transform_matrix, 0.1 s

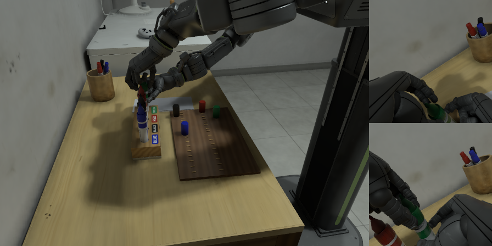R 564 -38 828, 47 82 -34, 87 -50 0, 8, tips 13 24 105, 13 51 105, 6 38 53, -8 36 47, -19 35 43. L 564 -35 873, 2 -14 -99, -100 -9 -1, 25, tips 12 -20 105, 20 -58 105, 5 -58 105, -8 -34 55, -18 -33 50. Base. Camera 555 682 1195, -13 -83 -54, -99 16 -1
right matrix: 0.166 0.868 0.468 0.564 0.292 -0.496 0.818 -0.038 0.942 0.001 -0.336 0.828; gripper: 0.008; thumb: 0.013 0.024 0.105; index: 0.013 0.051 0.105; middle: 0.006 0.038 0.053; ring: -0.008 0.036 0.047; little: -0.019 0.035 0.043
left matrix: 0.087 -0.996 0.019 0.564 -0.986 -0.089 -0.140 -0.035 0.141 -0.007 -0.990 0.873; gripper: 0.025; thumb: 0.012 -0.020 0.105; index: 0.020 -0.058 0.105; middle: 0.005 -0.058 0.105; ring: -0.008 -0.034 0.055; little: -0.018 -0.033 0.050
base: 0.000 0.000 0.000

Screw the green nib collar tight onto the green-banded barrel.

right matrix: 0.166 0.868 0.468 0.564 0.292 -0.496 0.817 -0.038 0.942 0.001 -0.336 0.828; gripper: 0.000; thumb: 0.015 0.038 0.100; index: 0.015 0.039 0.102; little: -0.018 0.035 0.043
left matrix: 0.080 -0.997 0.017 0.564 -0.987 -0.082 -0.139 -0.035 0.140 -0.005 -0.990 0.873; gripper: 0.024; thumb: 0.012 -0.022 0.105; index: 0.020 -0.057 0.105; middle: 0.005 -0.057 0.105; little: -0.017 -0.033 0.049
